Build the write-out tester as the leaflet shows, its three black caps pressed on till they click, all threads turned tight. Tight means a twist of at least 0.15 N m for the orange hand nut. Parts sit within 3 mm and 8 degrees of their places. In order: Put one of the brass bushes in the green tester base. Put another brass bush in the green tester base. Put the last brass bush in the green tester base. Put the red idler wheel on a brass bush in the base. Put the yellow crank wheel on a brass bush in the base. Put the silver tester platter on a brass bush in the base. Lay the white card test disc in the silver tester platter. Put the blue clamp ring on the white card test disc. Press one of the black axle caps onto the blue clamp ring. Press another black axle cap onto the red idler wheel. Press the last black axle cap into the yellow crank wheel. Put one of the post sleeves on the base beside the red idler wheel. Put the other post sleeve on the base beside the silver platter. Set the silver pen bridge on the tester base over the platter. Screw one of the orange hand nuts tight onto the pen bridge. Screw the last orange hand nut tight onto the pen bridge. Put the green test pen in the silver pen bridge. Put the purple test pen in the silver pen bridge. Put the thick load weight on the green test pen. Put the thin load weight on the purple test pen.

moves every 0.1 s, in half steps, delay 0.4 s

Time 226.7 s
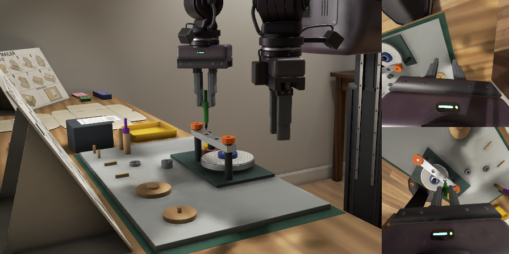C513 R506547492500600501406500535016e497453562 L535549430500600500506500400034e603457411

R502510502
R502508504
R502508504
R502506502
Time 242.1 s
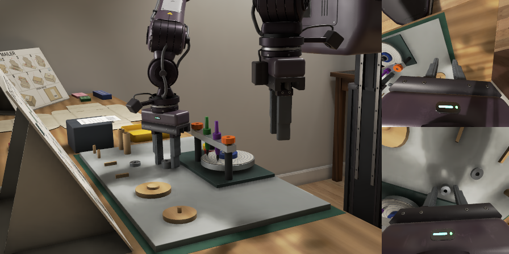C513 R483582501500600500423500564040e493474564 L535549430500600500506500400034e603457411

hold
hold
R504478502e502482496
R512452499
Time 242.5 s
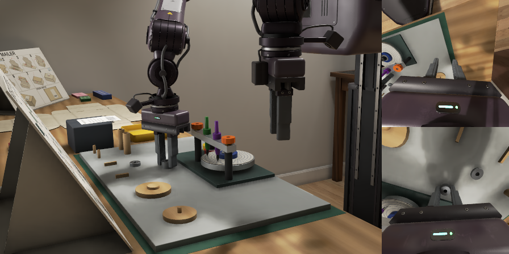C513 R483582501500600500423500564024e493474564 L535549430500600500506500400034e603457411

R527428492500498500500
R541416489500496500500
R547410487500494500500
R551410486500494500500e513452493
R555416484500494500500e515454487
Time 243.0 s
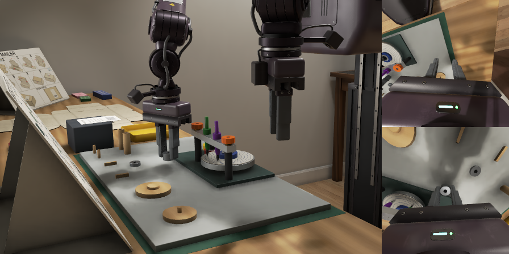C513 R485575500500600500423500564024e493470564 L535549430500600500506500400034e603457411

R557424482500494498500e515462485
R551446484500496498500
R543472489500496500500
R527500494
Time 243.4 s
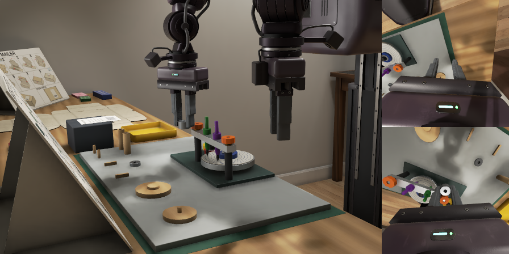C513 R497554496499600500420500560024e495457565 L535549430500600500506500400034e603457411

R510520499
R504518502
hold
R502498502
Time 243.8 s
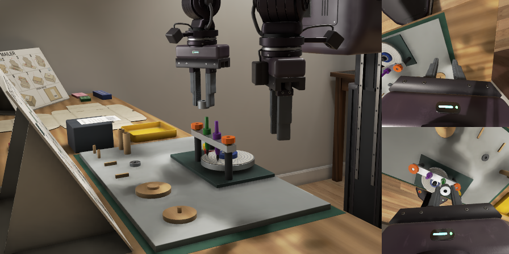C513 R506547492500600500419500558024e497454562 L535549430500600500506500400034e603457411

hold
hold
hold
R502500502
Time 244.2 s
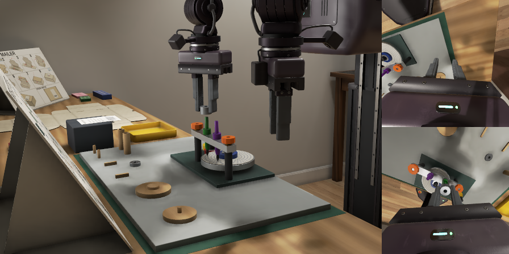C513 R506549492500600500419500558024e497456562 L535549430500600500506500400034e603457411

R502502502
R502504502
R500508502
R500510502
R502508504
